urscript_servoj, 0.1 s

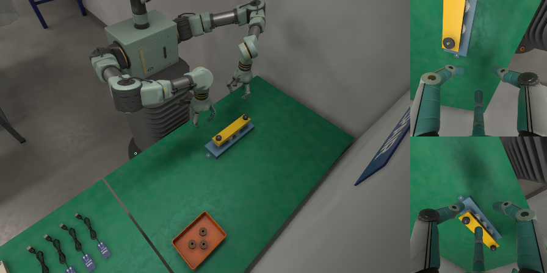R joints 108 16 -102 106 -104 94 123, 441 -20 991, 1 0 -100, -42 91 -1, 60, tips 0 -38 146, 33 19 147, -33 19 147. L joints 114 51 -111 117 -108 98 -103, 437 256 991, 1 0 -100, -71 -71 -1, 59, tips 0 38 146, 33 -19 146, -33 -19 146. Torso joints 348. Base. Camera 917 -490 1787, -40 43 -81, 69 73 4
servoj([1.8832, 0.2862, -1.7869, 1.8427, -1.8238, 1.6456, 2.1502]) # right
rq_move(148) # right
set_thumb([0.000, -0.038, 0.146]) # right
set_index([0.033, 0.019, 0.147]) # right
set_middle([-0.033, 0.019, 0.147]) # right
servoj([1.9878, 0.8968, -1.9366, 2.0388, -1.8886, 1.7047, -1.7960]) # left
rq_move(149) # left
set_thumb([0.000, 0.038, 0.146]) # left
set_index([0.033, -0.019, 0.146]) # left
set_middle([-0.033, -0.019, 0.146]) # left
set_torso([0.348])
set_base([0.000, 0.000, 0.0000])

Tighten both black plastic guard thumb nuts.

servoj([1.9080, 0.3287, -1.7720, 1.9558, -1.8081, 1.6476, 2.0972]) # right
set_thumb([0.000, -0.037, 0.146]) # right
set_middle([-0.033, 0.020, 0.147]) # right
servoj([2.0194, 0.9625, -1.9251, 2.1283, -1.8879, 1.7479, -1.6669]) # left
set_thumb([0.000, 0.037, 0.146]) # left
set_middle([-0.032, -0.019, 0.146]) # left
set_base([0.000, 0.000, 0.0001])
